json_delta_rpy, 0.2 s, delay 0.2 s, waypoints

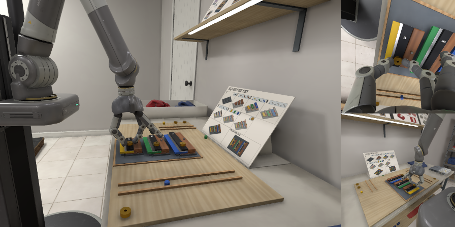R 409 -90 73, 5 1 -100, 94 34 5, 19, tips 0 -23 176, 30 111 167, 0 20 178, -30 116 164. Base. Camera 449 -776 341, 16 96 -23, 99 -16 4

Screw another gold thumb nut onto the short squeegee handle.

{"arm": {"position": {"x": -0.1, "y": 0.2, "z": 0.8}, "rotation": {"roll": 0.1, "pitch": 0.0, "yaw": -45.5}, "grip": 0.03, "thumb": {"thumb_x": 0.0, "thumb_y": 2.8, "thumb_z": -1.0}, "index": {"index_x": 0.0, "index_y": 0.7, "index_z": -0.6}, "middle": {"middle_x": 0.0, "middle_y": -5.1, "middle_z": -1.6}, "ring": {"ring_x": 0.0, "ring_y": 0.0, "ring_z": 0.2}}, "base": {"forward": 0.0, "left": 0.0, "turn_left": 0.1}}
